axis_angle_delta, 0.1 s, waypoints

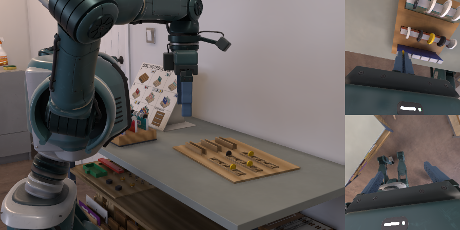R 290 -200 338, 0 0 -100, 0 -100 0, 110. L 57 707 114, -1 0 -100, 51 -86 0, 3. Base. Camera 203 -1163 546, 6 97 -23, 100 -6 0

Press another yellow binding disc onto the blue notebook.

right position: 0.0 0.0 0.0
left position: 0.0 0.0 -1.2; rotation: 0.45 0.07 -0.89 0.6; gripper: 0.0
base: 0.0 0.0 0.0
